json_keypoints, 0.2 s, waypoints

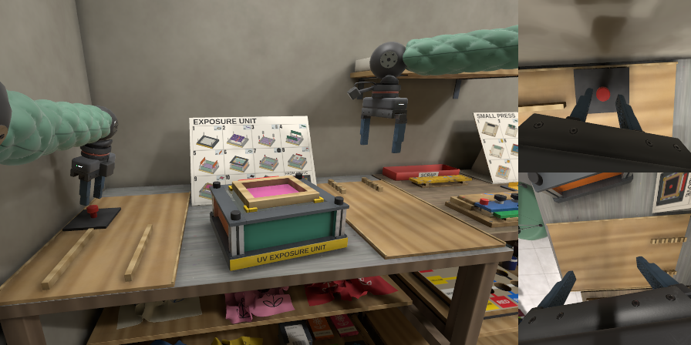R 653 -524 216, 0 0 -100, 97 -26 0, 110. L 1065 138 75, 17 20 -96, 76 -64 0, 42. Base. Camera 213 161 353, 80 -54 -28, -56 -83 0
{"right": {"points": [653.2, -523.4, 335.9, 590.3, -507.1, 216.0, 715.5, -540.4, 215.8]}, "left": {"points": [1044.8, 114.0, 190.6, 1088.9, 118.0, 74.8, 1041.4, 158.1, 74.8]}, "base": [0.0, 0.0, 0.000]}

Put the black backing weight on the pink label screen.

{"right": {"points": [653.1, -523.2, 336.1, 590.1, -506.9, 216.2, 715.3, -540.2, 216.0]}, "left": {"points": [1045.1, 115.2, 172.4, 1089.1, 119.2, 56.6, 1041.6, 159.3, 56.6]}}
